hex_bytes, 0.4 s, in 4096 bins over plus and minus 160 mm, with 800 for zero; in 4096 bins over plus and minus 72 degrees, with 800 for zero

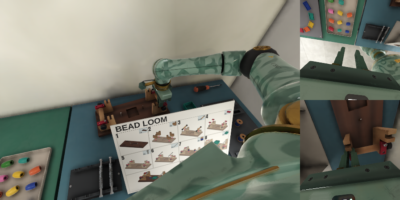R 51 519 407, 0 100 -1, -35 1 94, 8. L -422 299 25, 3 100 -6, 98 -2 18, 32. Base. Head -31 50. Camera 609, 0 77 64, 100 0 0

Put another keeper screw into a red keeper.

7E17FE805800800800FFF800800800800800800B68800800800800800
